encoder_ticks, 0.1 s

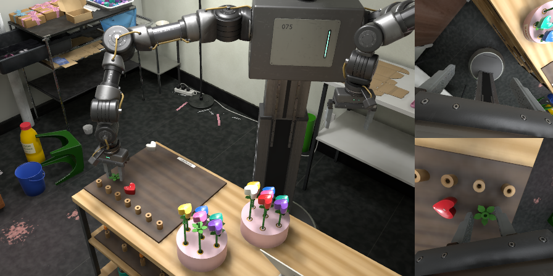R joints 79 75 -121 80 -48 4 -70, 362 -647 45, 0 0 -100, -22 -97 0, 42. L joints 128 14 -120 136 -51 13 -153, 365 130 320, 0 0 -100, 0 -100 0, 110. Torso joints 888. Camera 1430 -232 1043, -80 -6 -60, -7 100 0
2944,2907,671,2957,1498,2092,1248,42,3505,2209,677,3599,1472,2191,302,110,888

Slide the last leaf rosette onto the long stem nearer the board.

3038,2934,710,3024,1366,2065,1255,39,3505,2210,677,3599,1472,2191,301,110,888
